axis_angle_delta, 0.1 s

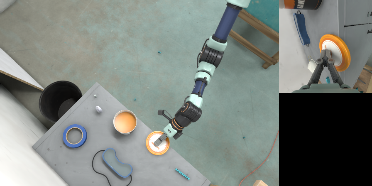R 681 141 24, 76 -11 -64, -64 9 -77, 0. Base. Camera 840 165 1230, -23 -20 -95, -66 75 0

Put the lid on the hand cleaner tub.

position: -1.7 0.1 0.8; rotation: -0.17 -0.97 -0.15 3.2
base: 0.0 0.0 0.0
